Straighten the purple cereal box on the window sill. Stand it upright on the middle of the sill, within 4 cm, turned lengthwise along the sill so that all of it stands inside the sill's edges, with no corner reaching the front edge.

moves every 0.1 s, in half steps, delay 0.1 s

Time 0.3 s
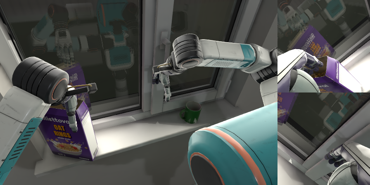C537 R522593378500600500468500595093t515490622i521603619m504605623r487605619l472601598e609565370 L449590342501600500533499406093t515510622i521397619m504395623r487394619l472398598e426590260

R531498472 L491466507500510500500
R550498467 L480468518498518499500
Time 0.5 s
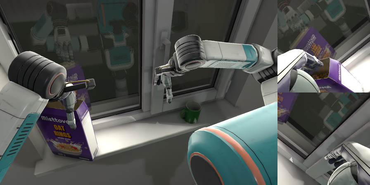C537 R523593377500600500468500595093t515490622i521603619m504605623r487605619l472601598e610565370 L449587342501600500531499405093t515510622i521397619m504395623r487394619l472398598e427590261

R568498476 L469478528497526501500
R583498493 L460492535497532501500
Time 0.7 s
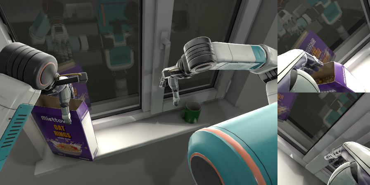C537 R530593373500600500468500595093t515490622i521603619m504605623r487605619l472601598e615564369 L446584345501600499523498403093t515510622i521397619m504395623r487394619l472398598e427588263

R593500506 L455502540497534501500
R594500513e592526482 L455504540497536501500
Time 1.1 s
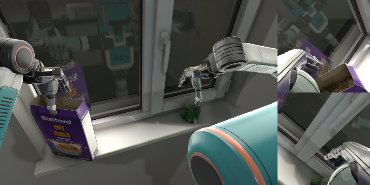C537 R550593374500600500468500595093t515490622i521603619m504605623r487605619l472601598e634569367 L436584354500600496496496400093t515510622i521397619m504395623r487394619l472398598e427588269

R585498513e577532471 L470502526499522502500
R575498512 L480502518500516500500
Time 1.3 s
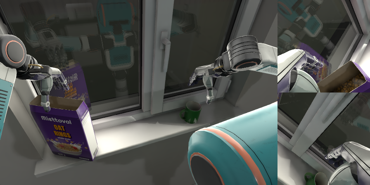C537 R562593377500600500468500595093t515490622i521603619m504605623r487605619l472601598e647575362 L431584358499600495484495401093t515510622i521397619m504395623r487394619l472398598e428586274

R557498508 L488500508500508500500
R536500506
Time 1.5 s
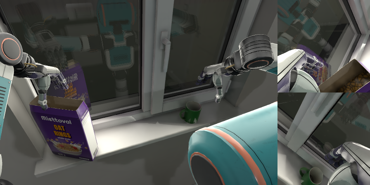C537 R569593378500600500468500595093t515490622i521603619m504605623r487605619l472601598e653578359 L430584359500600495480495402093t515510622i521397619m504395623r487394619l472398598e428586276

R520500504
hold
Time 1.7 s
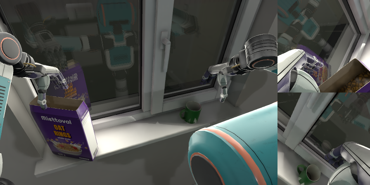C537 R571593378500600500468500595093t515490622i521603619m504605623r487605619l472601598e654579359 L430584359499600495481495402093t515510622i521397619m504395623r487394619l472398598e428586276

hold
hold
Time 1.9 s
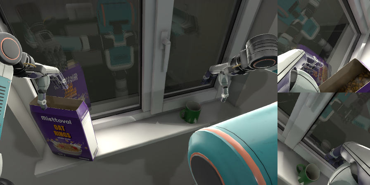C537 R571593378500600500467500595093t515490622i521603619m504605623r487605619l472601598e655579358 L430584359499600495481495402093t515510622i521397619m504395623r487394619l472398598e428586276

hold
hold
L501498498
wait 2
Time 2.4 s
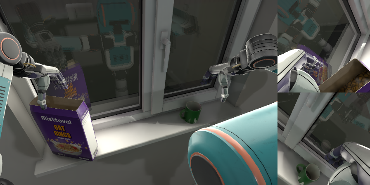C537 R571593378500600500468500595093t515490622i521603619m504605623r487605619l472602598e655579358 L430584359499600495481495402093t515510622i521397619m504395623r487394619l472398598e428586276

L501508498
L501522498
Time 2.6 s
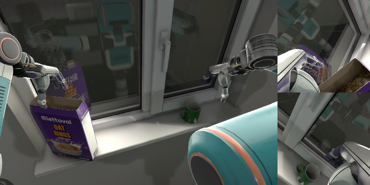C537 R571593378500600500468500595093t515490622i521603619m504605623r487605619l472601598e655579358 L430584359499600495481495402093t515510622i521397619m504395623r487394619l472398598e428586276

L501538498
L499550497
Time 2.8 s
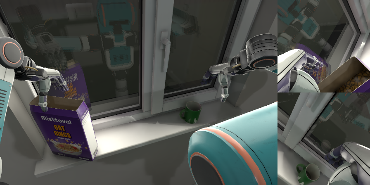C537 R571593378500600500468500595093t515490622i521603619m504605623r487605619l472601598e655579358 L430588359499600495481495402093t515510622i521397619m504395623r487394619l472398598e428588275

L499552497
L499548497e495516476
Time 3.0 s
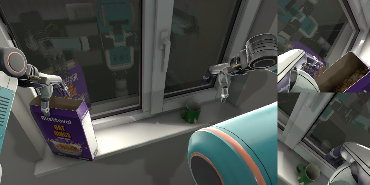C537 R571593378500600500468500595093t515490622i521603619m504605623r487605619l472601598e655579358 L430595358499600495481495402093t515510622i521397619m504395623r487394619l472398598e426592271

L499538497
L501524498
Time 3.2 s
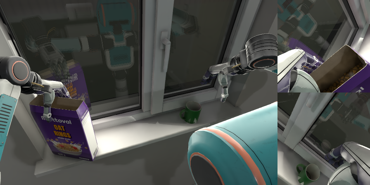C537 R571593378500600500468500595093t515490622i521603619m504605623r487605619l472602598e655579358 L430599358499600495481495402093t515510622i521397619m504395623r487394619l472398598e426592270

hold
L500502500
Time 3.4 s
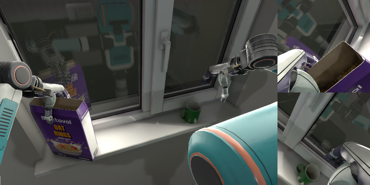C537 R571593378500600500468500595093t515490622i521603619m504605623r487605619l472601598e655579358 L430601358499600495481495402093t515510622i521397619m504395623r487394619l472398598e426594268

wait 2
Lt500498500i500501501m500502500r500502500l500501501
Lt500495500i500504501m500505500r500505500l500503502
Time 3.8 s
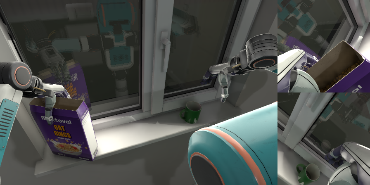C537 R571593378500600500468500595093t515490622i521603619m504605623r487605619l472601598e655579358 L430601358499600495481495402093t515510622i521397619m504395623r487394619l472398598e426594268

Lm500505500r500505500
Lt500495500m500505500r500505500l500503502
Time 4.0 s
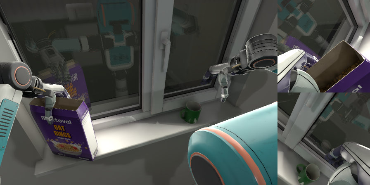C537 R571593378500600500468500595093t515490622i521603619m504605623r487605619l472601598e655579358 L430601358499600495481495402093t515507622i521398620m504397623r488397620l472400599e426594268

Lt500495500m500505500r500505500l500504502
Lt500495500m500505500r500505500
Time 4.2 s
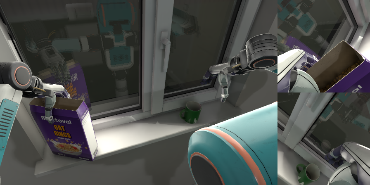C537 R571593378500600500468500595093t515490622i521603619m504605623r487605619l472601598e655579358 L430601358499600495481495402089t515504622i521401620m504401623r488400620l472402600e426594268

Lt500495500i500502501m500505500r500504500l500503502
Lt500495500i500505502m500505500r500504500l500503501
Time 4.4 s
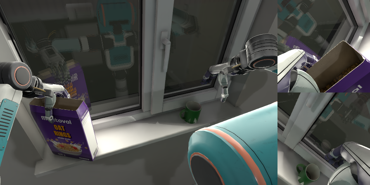C537 R571593378500600500468500595093t515490622i521603619m504605623r487605619l472601598e655579358 L430601358499600495481495402084t515501622i521401620m504404623r488404620l472404602e426594268

Lt500496500i500499500m500505500r500504500l500499500
Lt500496500i500499500m500505500r500504500
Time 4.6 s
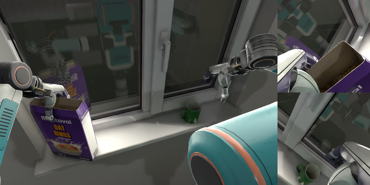C537 R571593378500600500468500595093t515490622i521603619m504605623r487605619l472601598e655579358 L430601358499600495481495402078t515498622i521403621m504407623r488406620l472406602e426594268

Lm500505500r500504500l500497499
Lt500497500m500505500r500504500
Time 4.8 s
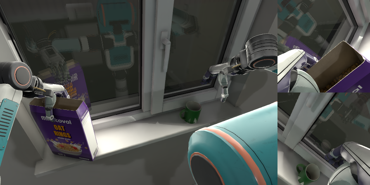C537 R571593378500600500468500595093t515490622i521603619m504605623r487605619l472601598e655579358 L430601358499600495481495402074t515495622i521401621m504411623r488410620l472404601e426594268

Lm500499500r500504500
Lt500498500m500499500r500504500
Lt500498500r500499500
Lt500499500
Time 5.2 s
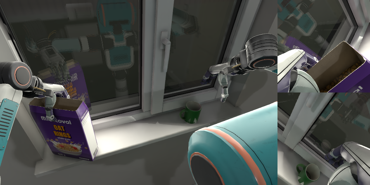C537 R571593378500600500468500595093t515490622i521603619m504605623r487605619l472601598e655579358 L430601358499600495481495402072t515493622i521402621m504411623r488412620l472403601e426594268

Lt500492500i500505501m500503500r500501500
Lt501482498i500511502m500506499l500501500
L501498498t501474496i499514502m500509499r500504500
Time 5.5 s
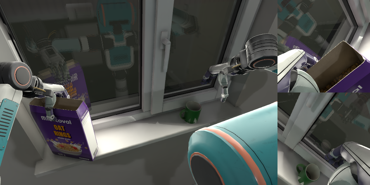C537 R571593378500600500468500595093t515490622i521603619m504605623r487605619l472601598e655579358 L430601358499600495481495402068t515491622i521405621m504411623r488411620l472403601e426594268

L501492498i500509501m500510499r500505500l500499500
L500484500t502473495i500509502m500514499r500506500l500496498
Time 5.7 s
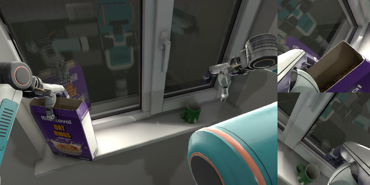C537 R571593378500600500468500595093t515490622i521603619m504605623r487605619l472601598e655579358 L430601358499600495481495402063t515489622i521410622m504411623r488411619l472404601e426594268

L500480500
L503480499t501473494l501500500
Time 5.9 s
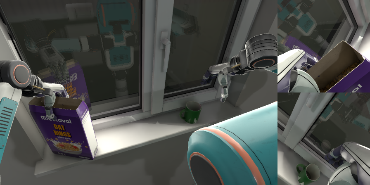C537 R571593378500600500468500595093t515490622i521603619m504605623r487605619l472602598e655579358 L429600358499600495481495402063t516490622i521410623m504413623r487413619l472401600e426593269

L503484499t500471494m500511499r500505500l500501500
hold
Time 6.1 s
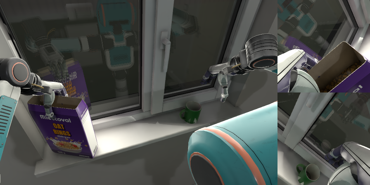C537 R571593378500600500468500595093t515490622i521603619m504605623r487605619l472602598e655579358 L430598358499600495481495402063t516491623i521411623m504414623r487414619l472402600e426593269

hold
Li500507501l500498499
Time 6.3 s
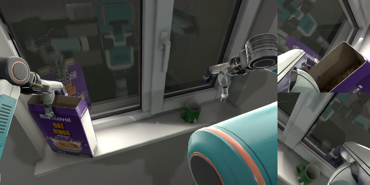C537 R571593378500600500468500595093t515490622i521603619m504605623r487605619l472601598e655579358 L429598358499600495481495402063t516491623i521411623m504414623r487414619l472402600e426592270

L504494500
L516494504500496500500
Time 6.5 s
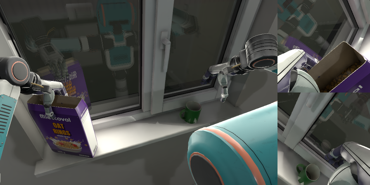C537 R571593378500600500468500595093t515490622i521603619m504605623r487605619l472602598e655579358 L430598358499600495481495402063t516491623i521411623m504414623r487414619l472401599e426592270

L530496510499492502500
L551496519499486502500
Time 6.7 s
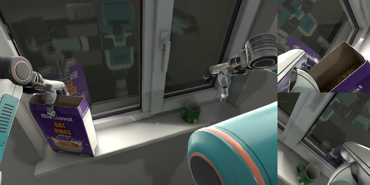C537 R571593378500600500468500595093t515490622i521603619m504605623r487605619l472601598e655579358 L432598359499600495483495402063t516491623i521411623m503414623r487414619l472400599e426592270

L567496526500480500500
L582494532500476500500
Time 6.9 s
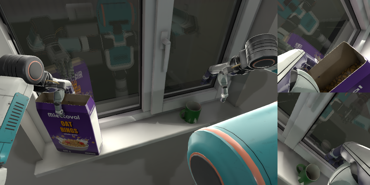C537 R571593378500600500468500595093t515490622i521603619m504605623r487605619l472601598e655579358 L438598362499600494489494401063t516491623i521411623m503414623r487414619l472400599e426592271

L591496535500472500500t499471494i500506501m501510499r501504500e512470539
L596496535500472500500
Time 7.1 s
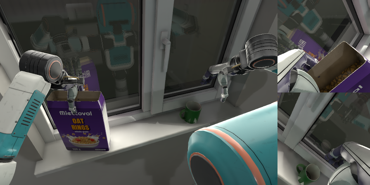C537 R571593378500600500468500595093t515490622i521603619m504605623r487605619l472601598e655579358 L447598365500600494499494400063t516491623i521411623m504414623r487414619l472400599e427590275

L596494535500472500500
L594496534498472499500
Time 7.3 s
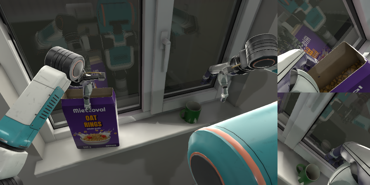C537 R571593378500600500468500595093t515490622i521603619m504605623r487605619l472602598e655579358 L458598369500600493510493401063t515491623i521411623m504414623r488414619l472400599e429586280

L594498534498472499500
L594498534500482500500e536462565
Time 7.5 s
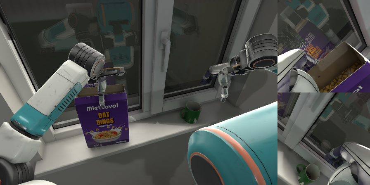C537 R571593378500600500468500595093t515490622i521603619m504605623r487605619l472602598e655579358 L468598373501600492521492402063t515491623i521411623m504414623r488414619l472400599e431583287

L597496533502492501500
L596494531500496500500
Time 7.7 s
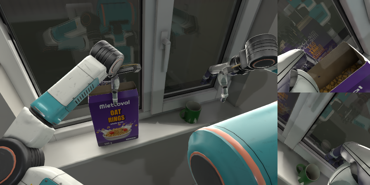C537 R571593378500600500468500595093t515490622i521603619m504605623r487605619l472601598e655579358 L481598378501600493527493404063t515491623i521411623m504414623r488414619l472400599e438577298

L596496531500496500500
L595498532e554472563
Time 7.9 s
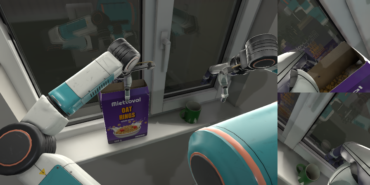C537 R571593378500600500468500595093t515490622i521603619m504605623r487605619l472601598e655579358 L489598381501600492528492404063t515491623i521411623m504414623r488414619l472400599e440576302

L593498532500498500500e557472560
L586496527500496500500e558474554
